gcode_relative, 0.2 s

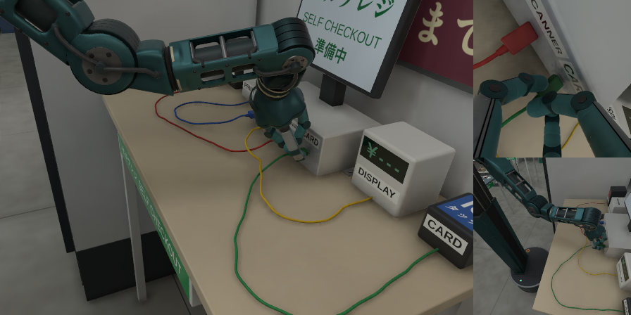R 612 -224 52, 50 -13 -86, 27 -92 29, 18, tips 0 -15 150, -18 -11 129, -14 8 150. Base. Camera 97 -677 426, 53 67 -51, 80 -60 5

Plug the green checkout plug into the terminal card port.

G91 G1 X-0.2 Y0.2 Z-2.7 A0.0 B0.0 C0.0 S30.2
